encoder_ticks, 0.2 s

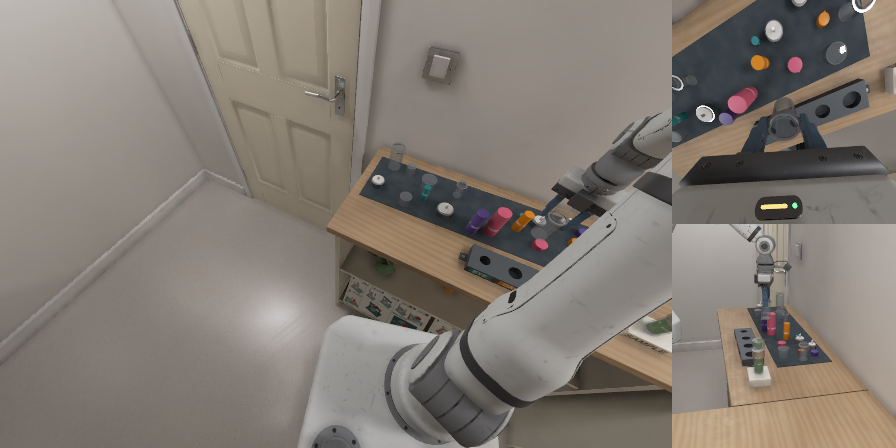R joints 33 22 107 1 50 2, 478 -270 1042, 1 0 -100, -58 -81 -1, 44. Torso joints 549. Base. Camera -7 166 1569, 55 12 -83, 22 -98 0
2425,2304,3270,2056,2615,2071,44,549,0,0,2048

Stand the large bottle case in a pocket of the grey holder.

2485,2281,3322,2050,2589,2065,39,549,0,0,2048
